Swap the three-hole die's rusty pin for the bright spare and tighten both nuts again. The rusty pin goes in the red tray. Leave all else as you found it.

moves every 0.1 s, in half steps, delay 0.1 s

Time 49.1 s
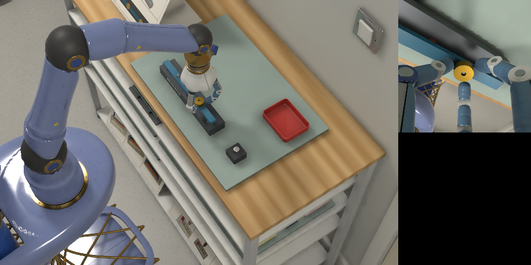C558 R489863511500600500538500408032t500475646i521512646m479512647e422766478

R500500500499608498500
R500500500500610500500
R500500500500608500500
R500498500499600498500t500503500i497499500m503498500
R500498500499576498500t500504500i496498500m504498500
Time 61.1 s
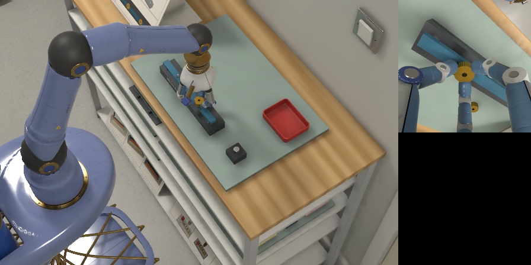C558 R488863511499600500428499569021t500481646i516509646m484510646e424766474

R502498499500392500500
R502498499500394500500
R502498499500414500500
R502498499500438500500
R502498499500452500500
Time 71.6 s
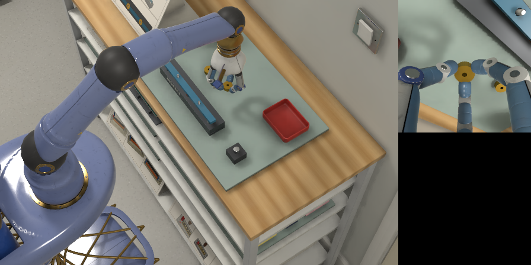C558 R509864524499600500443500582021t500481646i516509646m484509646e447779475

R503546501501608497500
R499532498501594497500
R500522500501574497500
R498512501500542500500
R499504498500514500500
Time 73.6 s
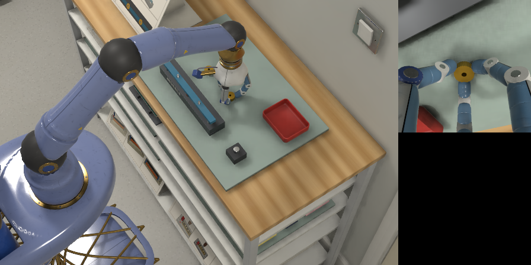C558 R510876525500600500537500593024t500479647i517509646m483510647e448782482

R498458501500520500500t500497500i502502500m497501500
R491430499500530500500t500494500i506503500m494503500
R478414498500536500500t500498500i502502501m498502500
R446430499500540500500t500494500i506504501m494504500
R414456498500540500500t500495500i505503501
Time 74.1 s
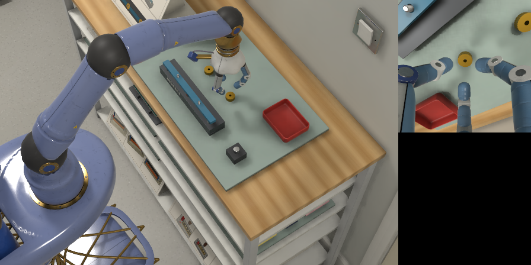C558 R506861524500600500558499582034t500475647i521512646m478512646e442777481

R401480497500540500500t500495500i505503500
R409496498500540500500
R437508498498534501500m499501500
R463512499499526503500
R485510499501514502500
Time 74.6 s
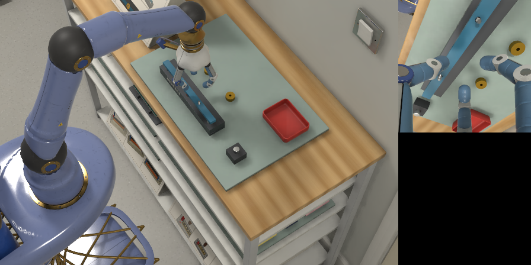C558 R485858524501600500582499557045t500469647i526515646m474515647e424766478

hold
hold
hold
R498520501
R498536501
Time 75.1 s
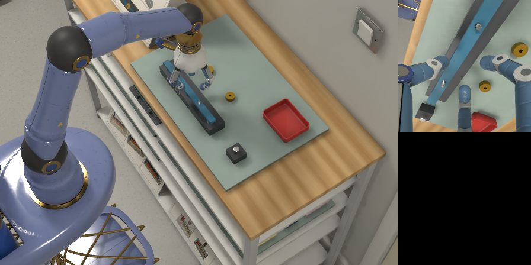C558 R484859524500600500584499554045t500469647i527516646m473515647e423766478

R498538501
R498528501
R500514500
hold
R499500498
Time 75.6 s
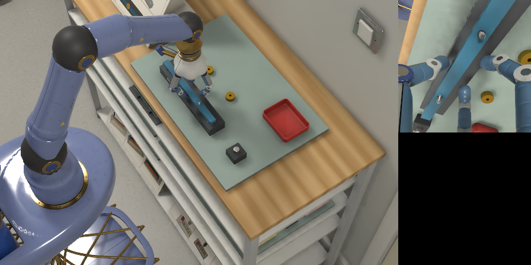C558 R483867524500600500584500554045t500469647i527516646m473515647e426767479

Rt500503500i498499500m502499500
Rt500505500i496498500m504497500
Rt500505500
Rt500505500i496498500m504498500
Rt500501500i496497500m504498500
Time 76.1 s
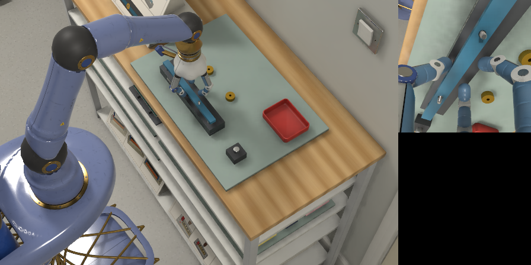C558 R483867524500600500584500554037t500474647i523514646m477513647e425767479

Ri496497500m504498500
Rt500499500i496497500m504498500
Ri496498500m504498500
Ri496498500m504498500
Ri496498500m504497500
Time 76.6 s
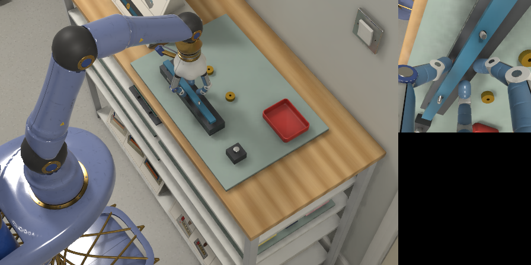C558 R483867524500600500584500554029t500473647i518510647m483510647e425767479

Ri496498500m504497500
Ri496498500m505497500
Ri496498500m505498500
Ri496497500m505498500
Ri496497500m505497500
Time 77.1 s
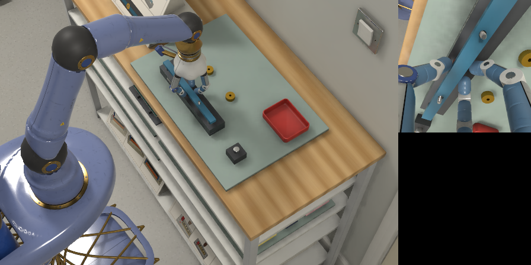C558 R483867524500600500584500554021t500473647i513507647m488507647e425767479

Ri496497500m505497500
Ri495497500m505497500
Ri495497499m500499499
R500500500i495497499m499500499
Rt500507498i494496496m507495496
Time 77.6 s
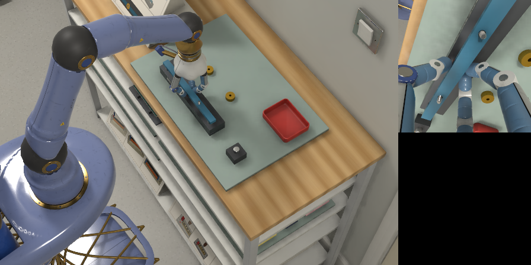C558 R483867524500600500584500554014t500473647i508505647m492505647e425767479

Rt500516494i485490489m519489488
Rt500524489i475485479m528484479
Rt500525488i474484477m528483476
hold
Rm527484477
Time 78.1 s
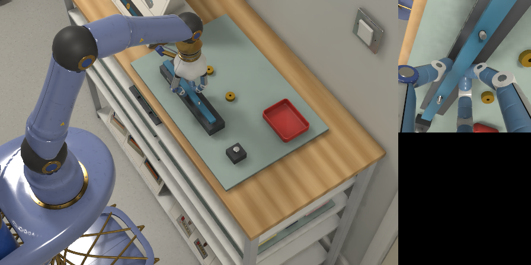C558 R483867524500600500584500554008t500475647i506503646m496503646e425767479

Ri474485478
hold
R500496500
R500482500
R503464501
R514448508
R530442518
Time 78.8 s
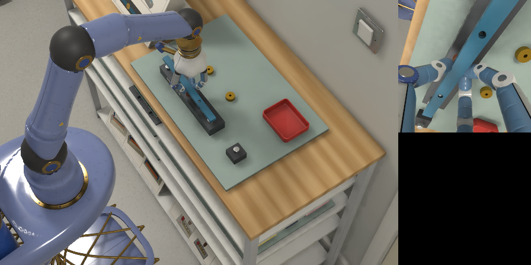C558 R484862524500600500584500554008t500475647i506503646m496503646e424767478

R556458534
R575484544498502501500e567540530
R580512547
R571532541
R547550529
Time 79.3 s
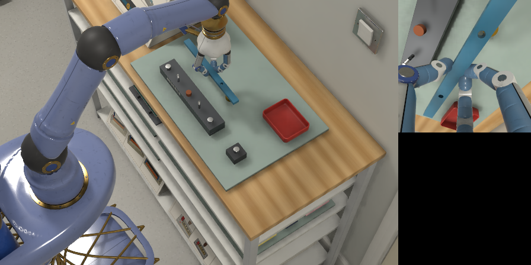C558 R502859535499600499585501553008t500475647i506503646m496503646e440777486

R525560516
R508550505
R501534502
R498514501
hold
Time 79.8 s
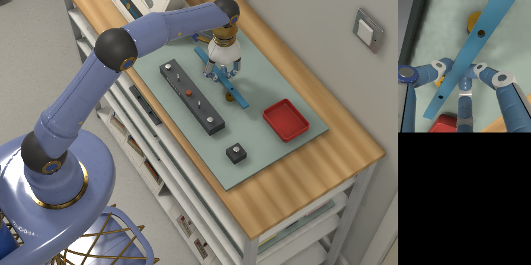C558 R506870538500600500585500553008t500475647i506503646m496503646e444782489

R499498498
hold
hold
hold
R498508501
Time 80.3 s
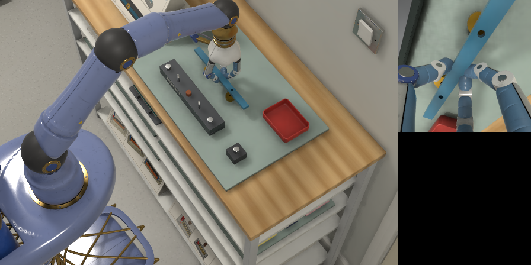C558 R506870537500600500585500553008t500475647i506503646m496503646e444782489

R500520500
R500520500
R500514500
hold
hold
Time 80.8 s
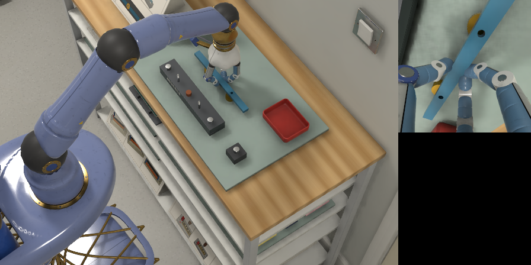C558 R506875537500600500585500553008t500475646i506503646m496503646e445783490

hold
R499500498t500518492i479488484m521487484
Rt500506498i492496496m508495496
Rt500499500i501500500m499500500
Rt500499500i501500500m499500500
R500502500t500498500i501500499m498500499
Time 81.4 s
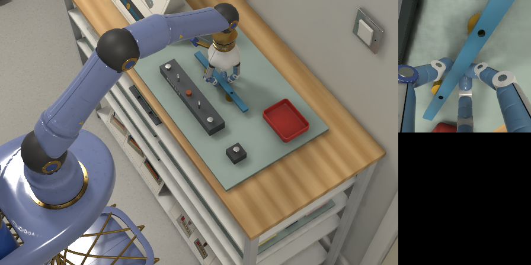C558 R506875537500600500585500553012t500474647i507504647m495505647e445783490

Rt500498500i501500499m498500499
Rt500495499i506503499m494503499
Rt500489500i518510500m482509500
Rt500492500i519511500m480511500
Rt500497500i513507501m486507501
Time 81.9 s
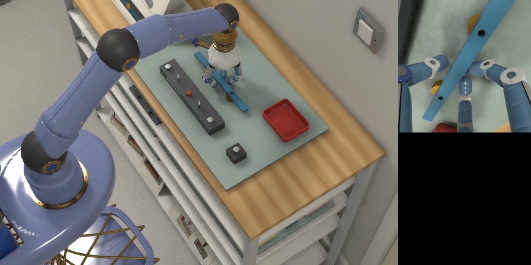C558 R506875537500600500585500553032t500466647i517510646m485509646e446783490

R500496500t500502500i505503501
R500484500t500504500
R497466499t500504500
R494444496t500505500
R486430490t500502500i497498500m502499500
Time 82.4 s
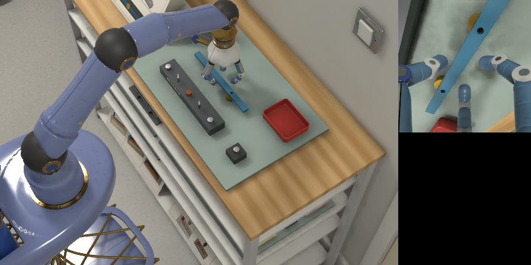C558 R505868537500600500585500553044t500468647i526515647m475515646e443781489

R464438477t500505500i495497500m504498500
R440456465t500505500
R425478456t500505500m503498500
R420494451t500502499i496498498m503498499
R428506457t500509496i487493494m512493495
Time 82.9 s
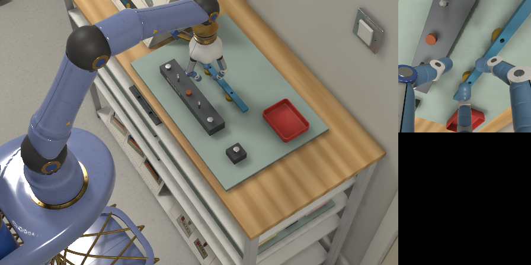C558 R490858528501600500585499553033t500475646i521512647m479512646e428769480

R442512464t500503499i496498498m503498499
R464520477t500510497i489494495m511494495
R483522489t500497502i507504503m494503503
R495514498501498502500t500496502
Ri509505504
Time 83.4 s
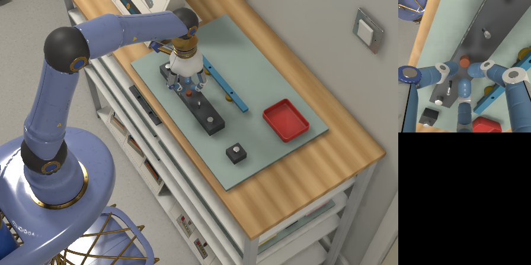C558 R481862523500600500585500553019t500480645i514508644m485508644e422765477

R500500500500500500500
hold
Rm499501500
R500502500t500502500i498499500m502499500
R502514499t500503499i496498498m504498498
R502526499t500502500i498499500m502499500
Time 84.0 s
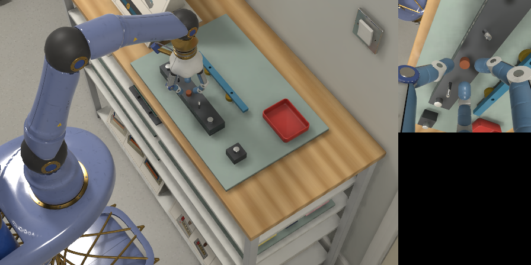C558 R481864523500600500584500553028t500477646i519511646m481511646e423766477

R500528500t500502500i496498499m504498499
R499522498t500506498i493496497m507496497
R500512500t500501500i499499500m501499500
Rt500499500i503501501m497502501
Rt500497501
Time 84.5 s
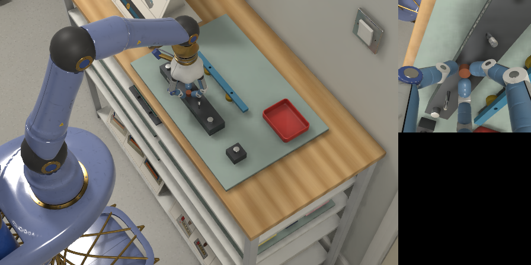C558 R481869523500600500585500553020t500480646i515509645m484509645e425767478

Rt500501501i500500501m500500501
Rt500507501i493497501m507496501
Rt500503500i499500500m501499500
Rt500505498i494496497m506496497
Rt500503500i497498500m503498500
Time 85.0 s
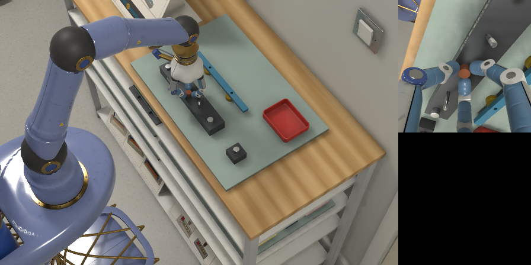C558 R481868523500600500585500553016t500484646i514508646m486508646e424767478

Rt500504501
Rt500499500i501501500m500501500
Rt500503497i495497496m505497496
Rt500507495i490494493m510494493
Rt500509495i488493493m511493493
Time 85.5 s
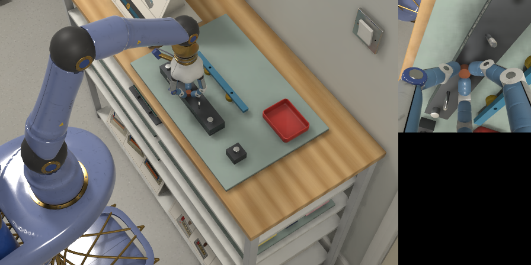C558 R481868523500600500585500553012t500485646i512507645m488507645e424767478

Rt500508496i489494494m510494494
hold
hold
R499482498500494500500
R502462499500488500500
R517444494499482498500
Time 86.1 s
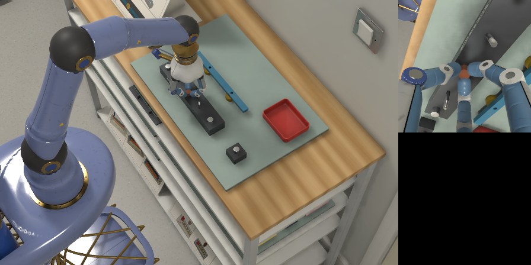C558 R481867523500600500584500555011t500486645i511506645m488506645e424766477

R537440486499480498500
R564458478500478500500
R584480473500478500500
R596496470499478498500
R595500468499478496500
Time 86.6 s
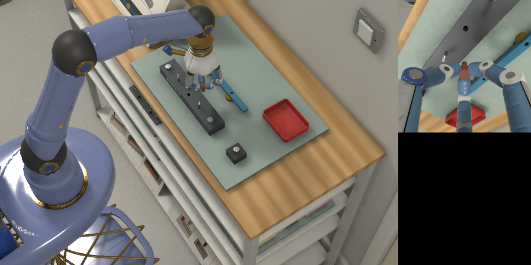C558 R496855517501600500571499571011t500486645i511506645m488506645e431769476

R595500468500476496500
R595500468501476497500
R595500468499478498500
R596500470499478496500
R594502471500478496500
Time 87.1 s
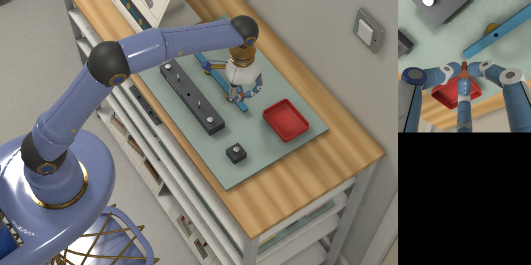C558 R520855510502600501555498583011t500486645i511506645m488506645e445778476

R592504472500478496500
R583512475499478496500
R567520479499478496500
R538526488499482496500
R518524495500486496500
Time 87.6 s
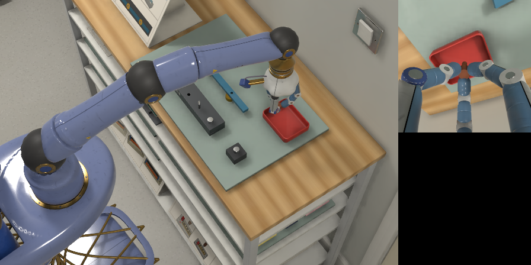C558 R542858502504600501536497593011t500486645i511506645m488506645e462796476

R504514500501492497500
hold
hold
hold
R501522502499500498500t500505498i492496496m508496496
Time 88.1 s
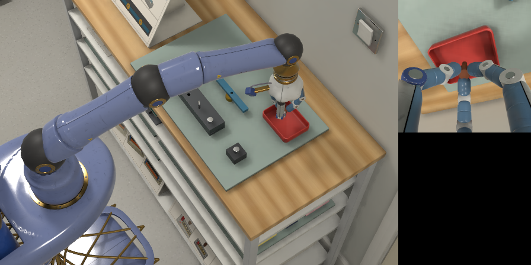C558 R545861502506600502530496595011t500486645i511506645m488506645e463797475

R503542501t500504498i494497497m507497497
R503544501501500497500t500503499i495497498m505498498
R500532500t500503499i496498498
R498516501501500497500t500502499m504498498
Ri496498498m504499498
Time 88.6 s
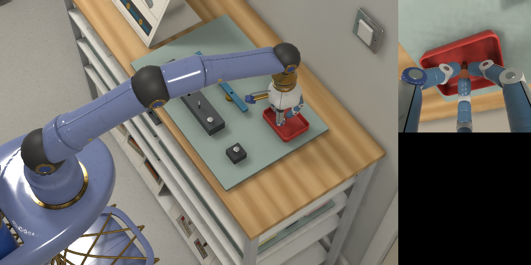C558 R545870502507600502530496595012t500485646i512506645m488507645e463798475

Ri497498498m503499498
Ri497499498
R500500500t500502500i498499499m502499499
R500500500500502500500t500501500i499500500m501500500
R500500500500504500500t500499500i500500501m500500501
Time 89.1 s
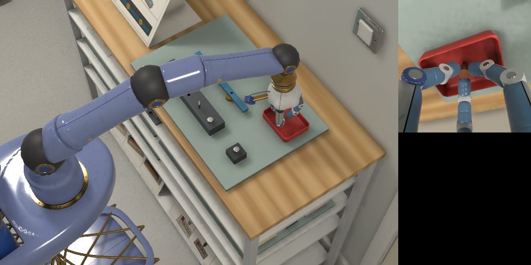C558 R545870502508600502530495595012t500485646i512507645m488507645e463797475

R500498500500500500500t500498500i501500500m499500500
R500494500t500497500i501501500m498501500
R499480498501506502500i502501499m498501499
R495462498501518502500t500496500i505503500m495503500
R477448483500528504500t500496501i505503501m495503501
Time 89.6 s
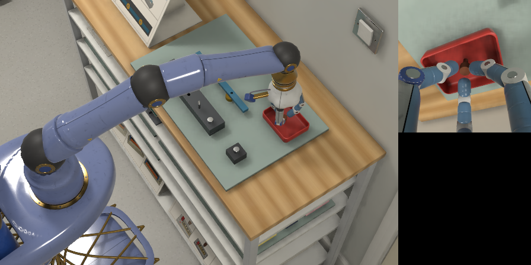C558 R545866502507600502536495593019t500482646i515508645m485508645e463796475

R455444466500532504500
R433464446501534504500t500496500i504502501m497502501
R418486435501536504500t500497500e430422456
R412498433500536506500m498501500
R412500433500536506500i501501500
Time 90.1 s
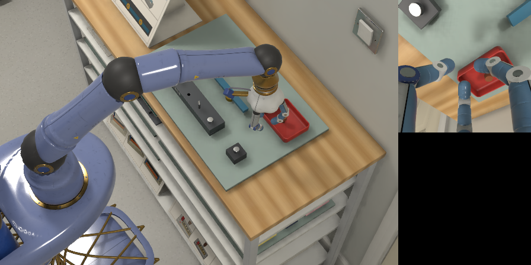C558 R529859490505600501562496579030t500477646i520511647m480511646e451782469

R420508441500536506500m499501500
R431520447500536506500
R458528467500530506500
R481528484498522505500
R494518496497512503500
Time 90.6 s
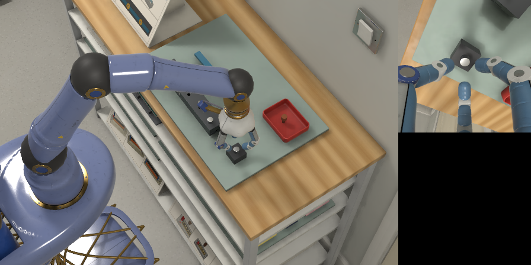C558 R512863477501600501583499556031t500476646i521512647m479512646e436771464

hold
hold
hold
R505514502t500502500i498499500m502499500
R508524503t500503499i496498499m503498499
R507526502t500502500i498499500m501499500
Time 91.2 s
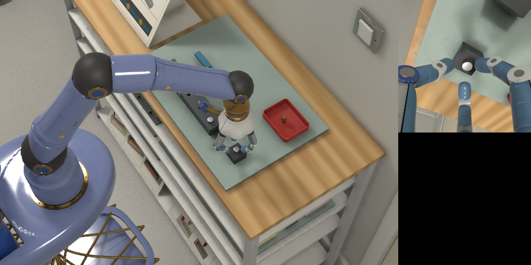C558 R513866477500600500584500554030t500477646i520511647m480512646e439772464

R502520499t500503499i496498499m503498499
R500512500t500506498i492495497m508496497
Rt500500501i501500501m500500501
Rt500498501
Rt500499502i501501502m498501502
